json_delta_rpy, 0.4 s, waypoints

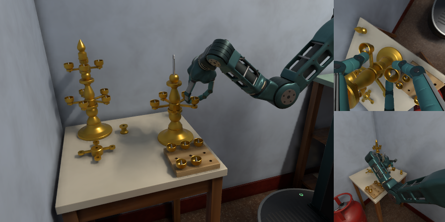R 539 -184 908, 3 -39 -92, -2 92 -39, 56, tips 0 -56 152, 13 8 154, -33 19 153. Base. Camera 890 656 1252, -25 -88 -41, -96 28 -3

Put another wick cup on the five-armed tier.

{"arm": {"position": {"x": -1.2, "y": -0.6, "z": -7.4}, "grip": 0.28, "thumb": {"thumb_x": 0.0, "thumb_y": -0.2, "thumb_z": 0.3}, "index": {"index_x": -2.3, "index_y": -1.6, "index_z": -2.1}, "middle": {"middle_x": 4.4, "middle_y": -2.1, "middle_z": -0.8}}, "base": {"forward": 0.2, "left": 0.0, "turn_left": 0.0}}
